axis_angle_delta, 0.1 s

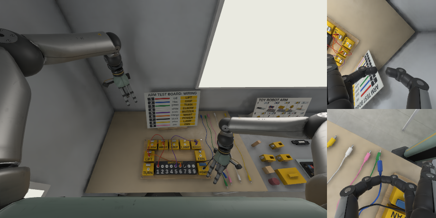R 284 -348 69, -46 -11 -88, -49 86 15, 0, tips 0 -9 130, 23 94 137, 0 4 132, -23 94 137. L 659 239 340, 0 -1 -100, 82 57 0, 16, tips 0 18 129, 23 -103 129, 0 -16 131, -23 -103 129. Base. Head 0 49. Camera 134 -1 803, 66 0 -75, 0 -100 0

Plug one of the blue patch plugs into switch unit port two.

right position: 0.0 0.0 0.0; rotation: -0.39 0.92 -0.07 0.1; gripper: 0.0; thumb: 0.0 1.7 -1.3; index: 0.0 -0.5 0.4; middle: 0.0 -2.6 -2.3; ring: 0.0 -0.5 0.4
left position: 0.0 0.0 0.0; rotation: -0.93 -0.37 -0.06 0.1; gripper: 1.6; thumb: 0.0 0.1 0.0; index: 0.0 0.0 0.0; middle: 0.0 0.0 0.0; ring: 0.0 0.0 0.0
base: 0.0 0.0 0.0
head: 0.1 0.0
